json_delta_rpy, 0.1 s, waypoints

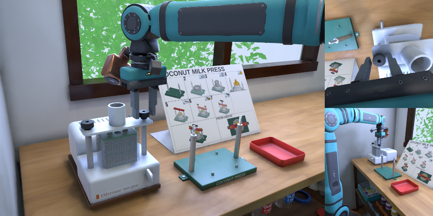R 543 272 1030, 0 0 -100, -11 99 0, 39. Camera -53 550 1265, 83 -46 -32, -48 -88 2

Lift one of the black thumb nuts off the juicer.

{"arm": {"position": {"x": -0.6, "y": 0.8, "z": 0.0}, "rotation": {"roll": 0.0, "pitch": -0.2, "yaw": -28.8}}}
